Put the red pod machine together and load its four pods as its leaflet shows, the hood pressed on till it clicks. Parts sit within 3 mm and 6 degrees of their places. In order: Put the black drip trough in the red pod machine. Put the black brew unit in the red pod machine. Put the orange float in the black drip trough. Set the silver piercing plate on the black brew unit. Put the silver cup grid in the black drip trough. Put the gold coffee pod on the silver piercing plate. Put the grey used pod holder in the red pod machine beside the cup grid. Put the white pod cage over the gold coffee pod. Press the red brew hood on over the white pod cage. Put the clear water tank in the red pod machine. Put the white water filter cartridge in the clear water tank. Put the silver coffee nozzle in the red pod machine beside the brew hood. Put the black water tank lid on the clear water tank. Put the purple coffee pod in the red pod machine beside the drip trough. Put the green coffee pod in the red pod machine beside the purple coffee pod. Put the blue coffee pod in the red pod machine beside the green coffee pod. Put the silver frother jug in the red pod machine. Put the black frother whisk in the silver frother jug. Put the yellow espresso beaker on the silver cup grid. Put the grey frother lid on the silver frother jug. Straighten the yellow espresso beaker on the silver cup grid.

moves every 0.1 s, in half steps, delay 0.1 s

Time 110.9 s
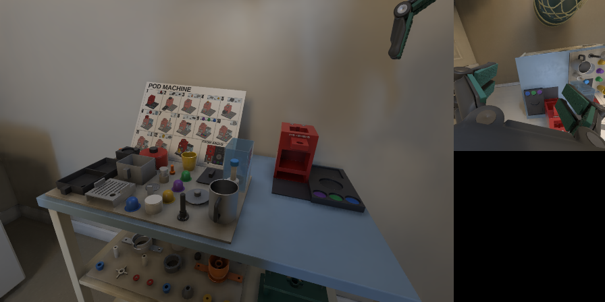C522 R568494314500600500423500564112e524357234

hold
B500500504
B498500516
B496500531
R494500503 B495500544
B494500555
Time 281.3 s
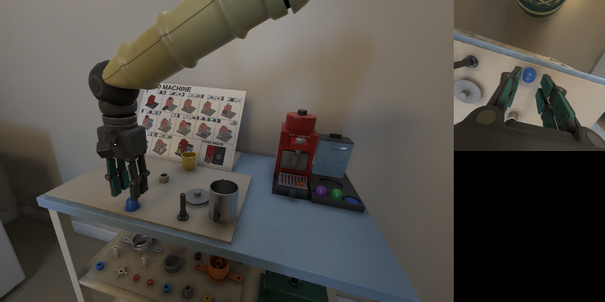C522 R448569352500600500403500525038e544458303

hold
hold
R502518501
R504534502
R502536501
R500526500e501514507
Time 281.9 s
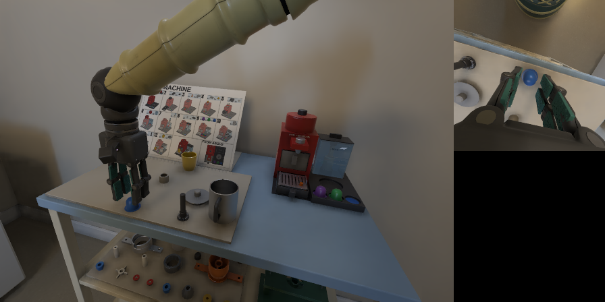C522 R448573352500600500403500525038e543459304

R498512499e504512505
R500504500e502504501
hold
R498500499500500500482
hold
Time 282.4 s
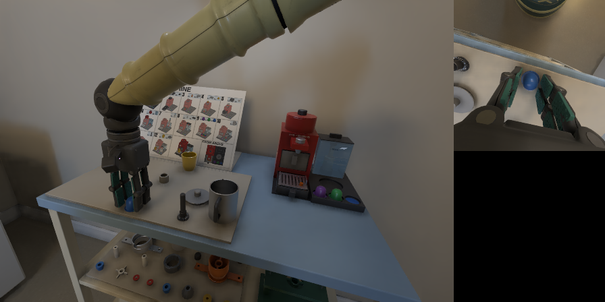C522 R448577352500600500403500525038e543461305

hold
hold
hold
R500500500500500500492
hold
hold
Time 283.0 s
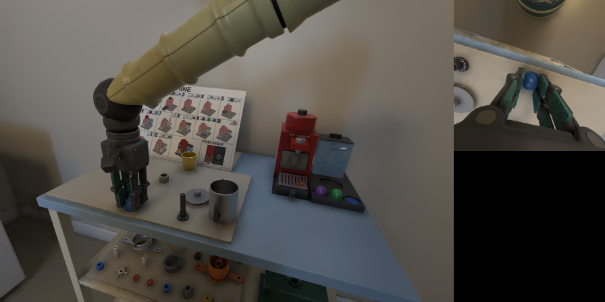C522 R448577352500600500403500525026e543461305

R504480500
R513462501
R539450503e538480468
R565448506e558484457
R582448509500500500500e565486449
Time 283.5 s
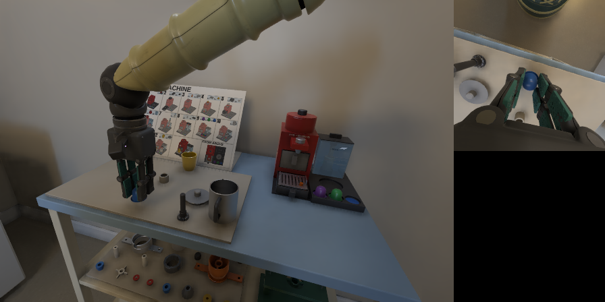C522 R454568352500600500403500525026e547458301

R587446512e565486444
R590448511e563488443
R593454510e560492444
R599466511e560500444
R602476513e557506447
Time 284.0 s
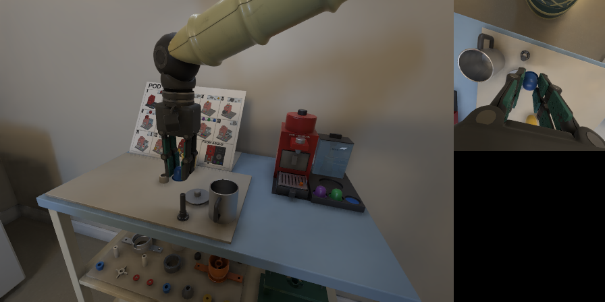C522 R480555355499600500403499525026e566455285

R605484512e557512447
R603492511e552516451
R603498511e546518454
R604502514e542518457
R605506512e541522459
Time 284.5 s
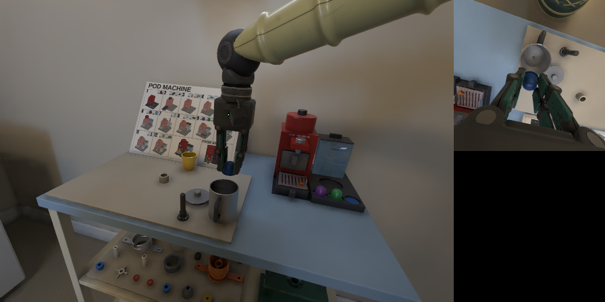C522 R509552359499600500403499525026e581459271

R605508512e537522461
R603512511e534524464
R602514513e530522466
R601516512e528524470
R602514510e527526472
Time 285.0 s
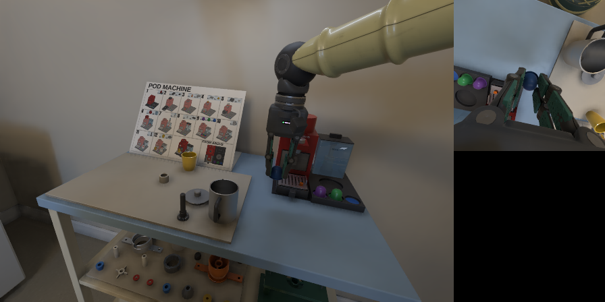C522 R538555363499600500403499525026e592465260

R603514511e523524474
R602514513e519522478
R602516513e517522482
R603514511e515522485
R603514511e512520486
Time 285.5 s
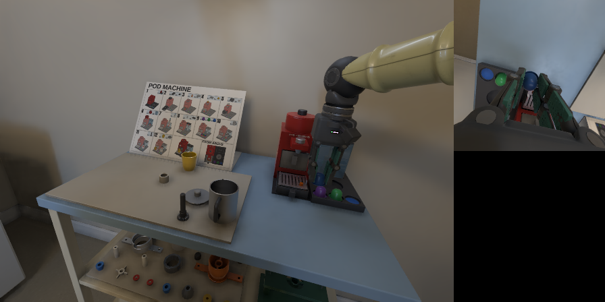C522 R567560366499600500403499525026e598472253

R599514511e509520491
R590520511e508522498
R577528510e505522503
R549536506e503520506
R523542504
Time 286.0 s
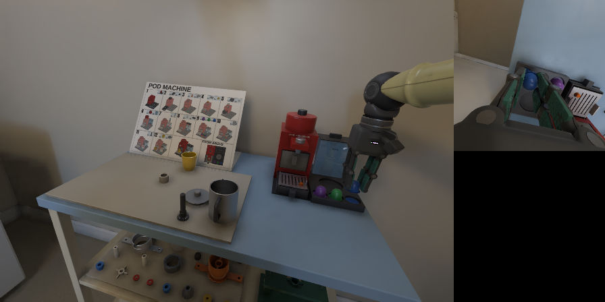C522 R592566369499600500403499525026e600479252

R508526502
hold
hold
hold
hold
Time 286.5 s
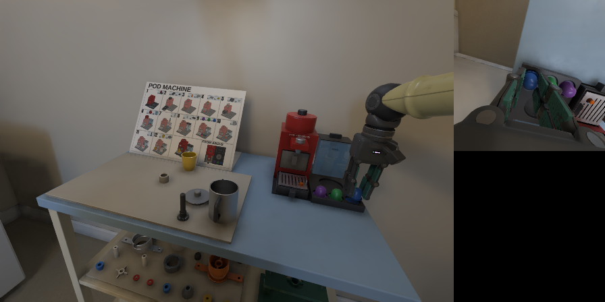C522 R594571369500600500403500525026e601481253

R497498501
R496498503
hold
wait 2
R499504497501500498500
R497512496
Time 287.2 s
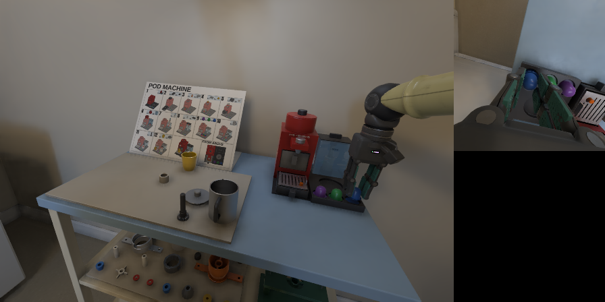C522 R594571369500600500403500525026e601481253

R496514498503500499500
R500512500
R500506500
hold
hold
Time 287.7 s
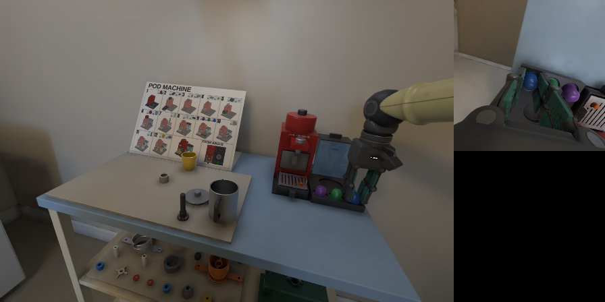C522 R594574369501600502403500525026e601482253

hold
hold
R500502500
R498504499498500499510
R497502501500500500505
hold
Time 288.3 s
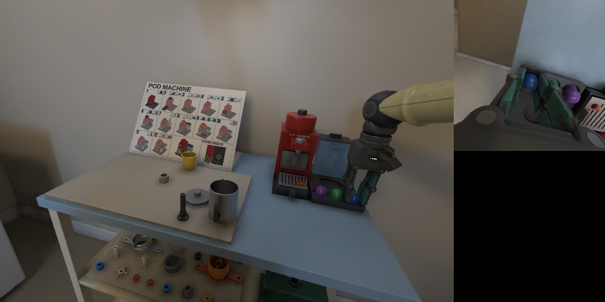C522 R594575369501600501403501525032e601482253

hold
hold
hold
R498478499
R494458499e500486491
R477452496498506499500e499486493
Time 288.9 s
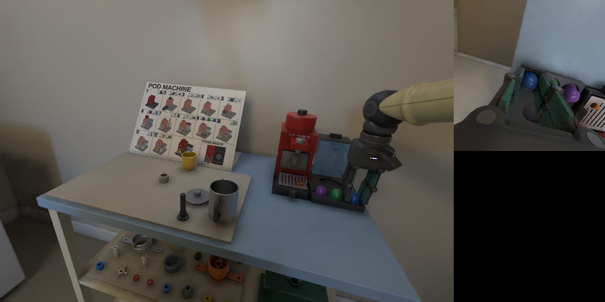C522 R594573369501600502403500525031e601481253

R455458494498512499500
R428468490500516500500
R406476485500522500500
R397480484500524500500e489476508
R394482485499524502500e487478511
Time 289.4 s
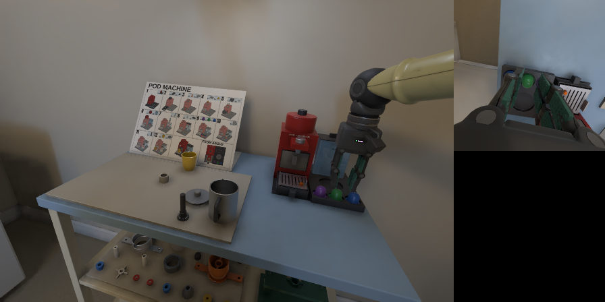C522 R579563367501600502407501538031e600475251

R394484485499526502500e484476516
R392484484499526502500e481476522
R392484484499524502500e478472524
R394484485499524502500e474470527
R394484485499526502500e471468527
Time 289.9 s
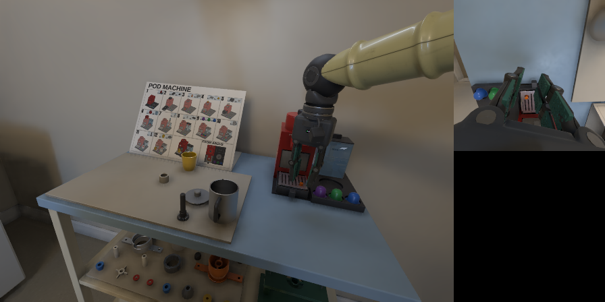C522 R550559362502600501419501559031e595467256

R392484484499526502500e469470531
R392484484499524502500e465470535
R394488485499524502500e462470536
R394494485499526502500e460472540
R396498486501524503500e457474540
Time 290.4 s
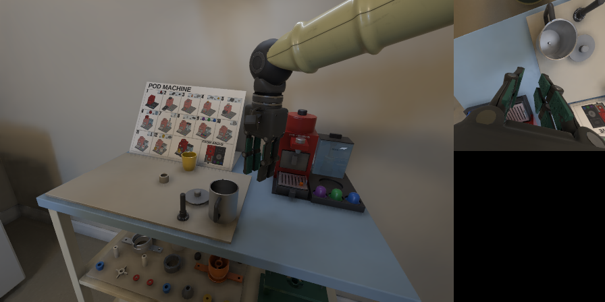C522 R520555358502600500436501576031e585458265

R413504488501520503500e462480536
R436508492499516502500e470490529
R466506495499508502500
hold
hold
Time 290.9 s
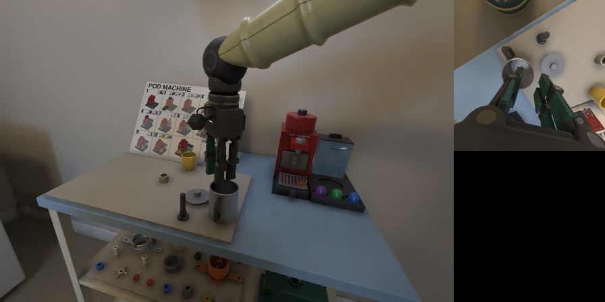C522 R500556355501600500450501586031e576453273

R500500500
hold
hold
R500500500
hold
hold
